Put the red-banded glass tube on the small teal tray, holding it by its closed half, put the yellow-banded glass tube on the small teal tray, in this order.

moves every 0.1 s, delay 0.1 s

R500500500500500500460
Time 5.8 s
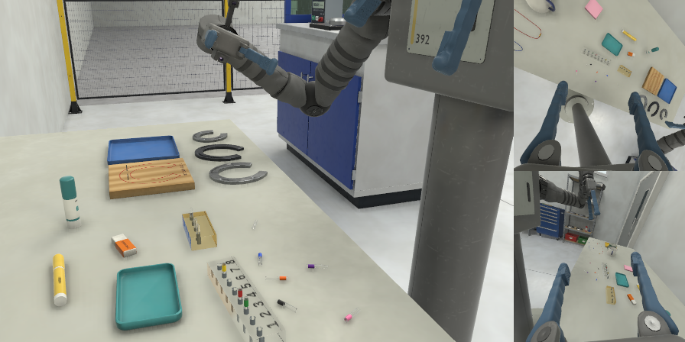C521 R494528485530507405414458469124e540569571 L540515388457590505446470578124e607497322

R500502491501501499460
R500506478503502498460
R501510461505504497500
R501515448507506496460
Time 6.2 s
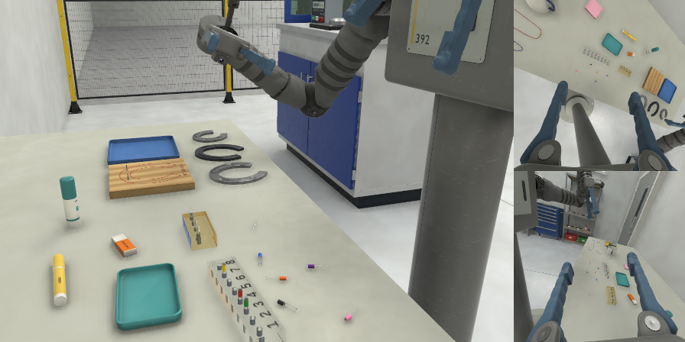C521 R494530479529509405413461470085e539570568 L540515388457590505446470578124e607497322

R501518441508507496460e492512472
R501521437509507495460e491513469
R501523436510508495468e490512467
R501524435510508495500e490511466
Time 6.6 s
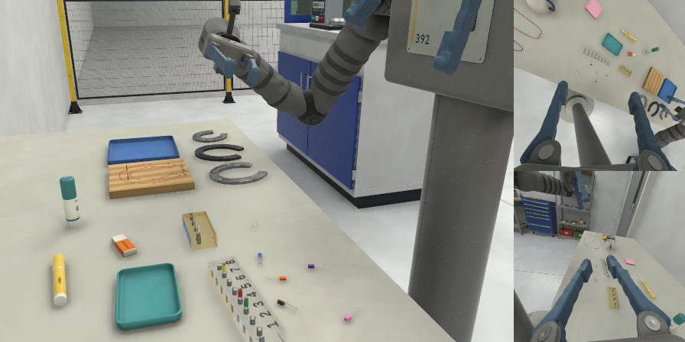C521 R494536461524516404410467472025e537573562 L540515388457590505446470578124e607497322

R501526435510508495500e490510465
R501527436510508495500e490509463
R501528436510509495500
R501529437510509495500
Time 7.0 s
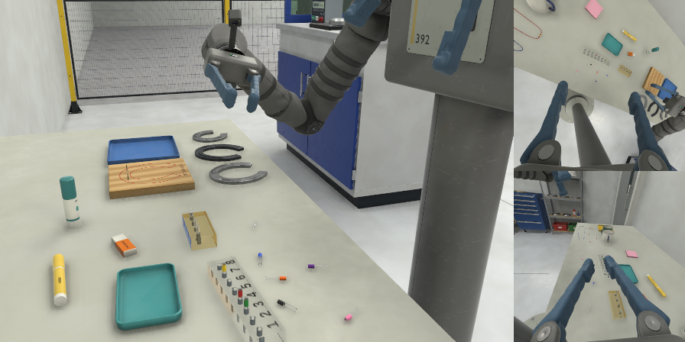C521 R495545437516527405405477477022e532577547 L540515388457590505446470578124e607497322

R501530438510509494500
R501531438510508494500e495506455
R500533439510508495500e497506452
R501534439510508495500
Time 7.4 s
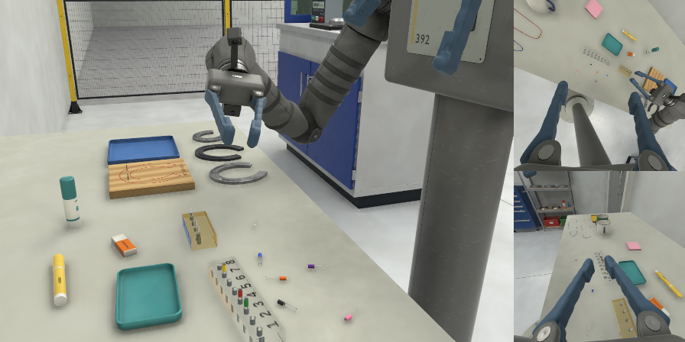C521 R495556417510536407402486484022e530579532 L540515388457590505446470578124e607497322

R501536440510508495500
R501537441510508495500
R500539443510508495500e498498457
R501542444510508495500e491493465
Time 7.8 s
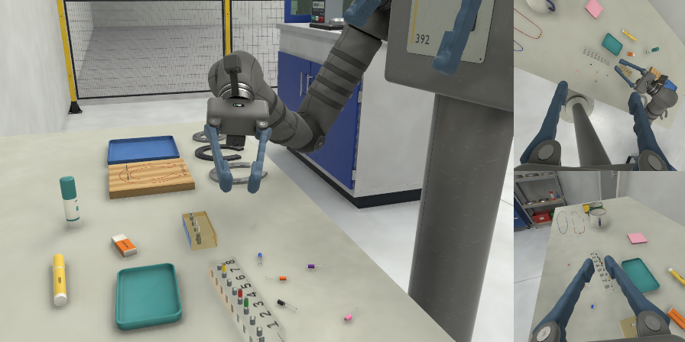C521 R495566400506545411401492490022e530579521 L540515388457590505446470578124e607497322

R500542450509508495500e488491471
R500541458508507496500e486489477
R500534469506506497500e490492483
R500527480505504498500e496495488
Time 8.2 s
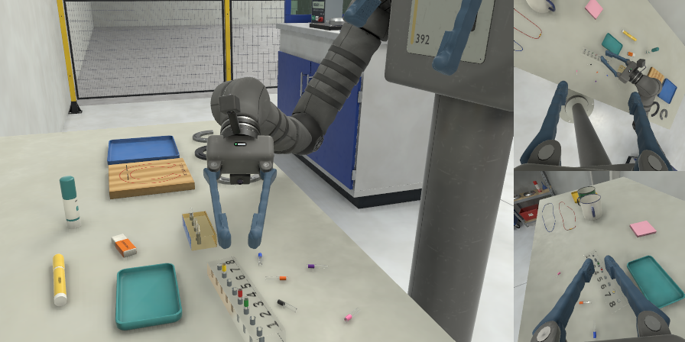C521 R495581382501554416400499498022e525576509 L540515387457590505446470578124e607497322

R500517489
R500509495
R499504498
hold
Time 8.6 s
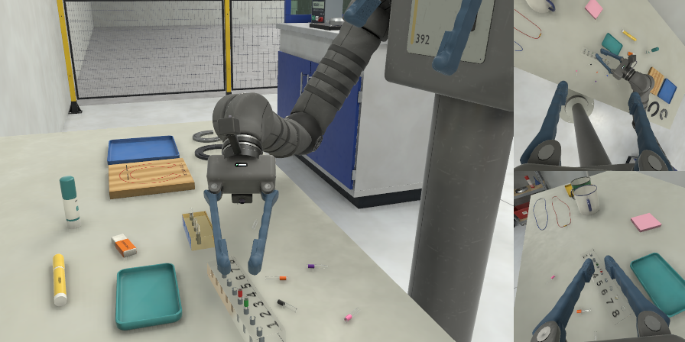C521 R495585380500556417400500500022e525575507 L540515388457590505446470578124e607497322

hold
hold
R500508498
R501515495
R501519494
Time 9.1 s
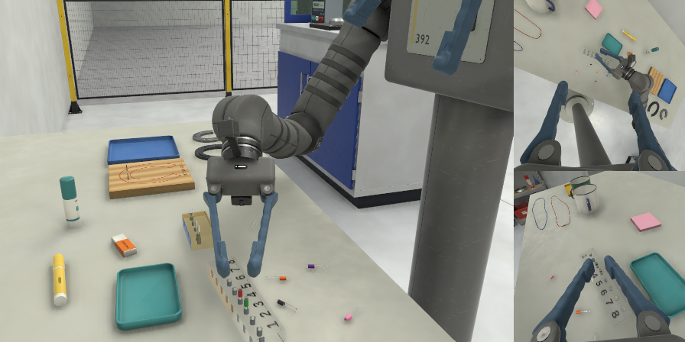C521 R495586379500556417400500500022e525575506 L540515388457590505446470578124e607497322

R501517495
R500513497
R500508498
hold
